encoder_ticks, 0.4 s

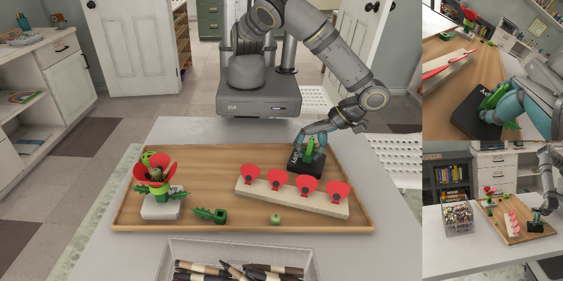R joints -11 54 44 99 125 -87 15, 369 183 48, 22 -9 -97, -34 -94 1, 24, tips 13 20 105, 18 57 105, 3 56 105. Torso joints 500. Base. Camera 951 7 518, -80 -13 -59, -13 99 -5
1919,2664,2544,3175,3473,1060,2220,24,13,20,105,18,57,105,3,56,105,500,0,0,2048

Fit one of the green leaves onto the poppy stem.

1927,2634,2561,3188,3491,1046,2215,31,13,15,105,18,62,105,3,62,105,500,0,0,2048
